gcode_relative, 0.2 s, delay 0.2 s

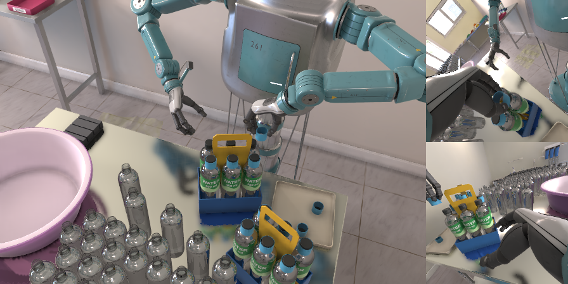R 346 -131 166, -9 81 -57, 99 11 0, 77, tips 15 1 124, 22 93 125, 4 92 125. L 375 115 276, 0 1 -100, -9 100 1, 27, tips 15 -26 124, 21 -68 125, 4 -68 125. Base. Camera 1123 385 1003, -61 -36 -71, -52 85 2

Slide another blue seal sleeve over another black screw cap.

T1 G91 G1 X0.0 Y0.0 Z0.0 A0.0 B0.0 C0.0 S77.5
T2 G91 G1 X0.8 Y-1.4 Z-6.2 A0.0 B0.0 C0.0 S12.8
